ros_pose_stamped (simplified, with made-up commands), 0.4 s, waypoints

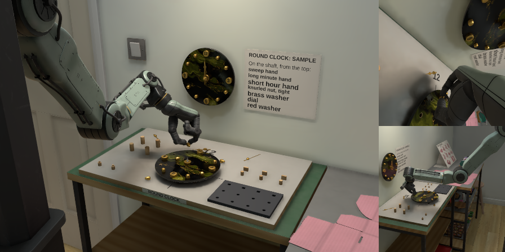R 678 -159 922, -40 -29 -87, 65 -75 -5, 1, tips 22 40 129, 25 66 131, 8 54 76, -14 51 67. Base. Camera -572 -467 1517, 90 22 -38, 23 -97 -2
pose: {position: {x: 0.6782, y: -0.1585, z: 0.9217}, orientation: {x: 0.904, y: 0.344, z: -0.245, w: 0.066}}
gripper: {position: 0.0008}
thumb: {thumb_x: 0.0223, thumb_y: 0.0404, thumb_z: 0.1288}
index: {index_x: 0.0249, index_y: 0.0665, index_z: 0.1311}
middle: {middle_x: 0.0081, middle_y: 0.0541, middle_z: 0.0760}
ring: {ring_x: -0.0135, ring_y: 0.0512, ring_z: 0.0673}
base: {forward: 0.0000, left: 0.0000, turn_left: 0.000}

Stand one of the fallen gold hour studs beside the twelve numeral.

pose: {position: {x: 0.6695, y: -0.1876, z: 0.9218}, orientation: {x: 0.906, y: 0.421, z: -0.036, w: -0.038}}
gripper: {position: 0.0010}
thumb: {thumb_x: 0.0229, thumb_y: 0.0451, thumb_z: 0.1265}
index: {index_x: 0.0255, index_y: 0.0623, index_z: 0.1284}
middle: {middle_x: 0.0081, middle_y: 0.0538, middle_z: 0.0762}
ring: {ring_x: -0.0135, ring_y: 0.0513, ring_z: 0.0672}
